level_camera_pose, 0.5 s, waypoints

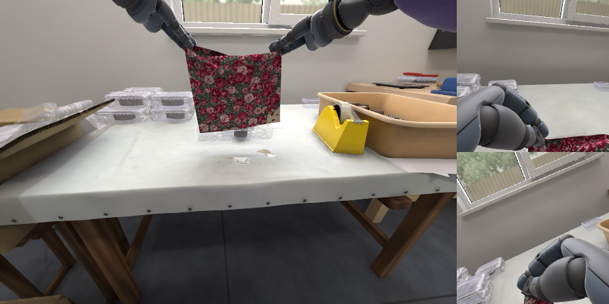R 114 -32 464, -80 46 38, 43 1 90, 0, tips 18 40 106, 26 41 107, 7 41 107. L -92 -42 451, 67 72 17, 24 1 -97, 0, tips 16 -37 106, 26 -42 107, 7 -42 107. Head -6 27. Camera 989, 0 47 89, 100 0 0
R529492366420546538543501590000t500500500i500500500m500500500 L477490363567572517524501403000t500500500i500500500m500500500 E500500

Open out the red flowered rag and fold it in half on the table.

R528492366420546538544501590000t504532481i500477484m500486492 Lt506464480i500524484m500515492
